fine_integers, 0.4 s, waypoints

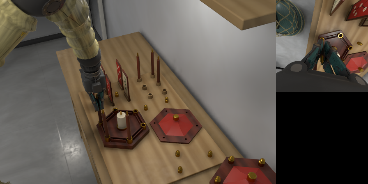R 629 -126 159, 0 0 -100, 97 -24 0, 8. Base. Camera 274 -974 974, 41 64 -65, 81 -58 -5
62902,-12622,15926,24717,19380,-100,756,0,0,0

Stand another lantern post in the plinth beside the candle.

62918,-12637,15134,24710,19370,-83,0,-1,1,-1
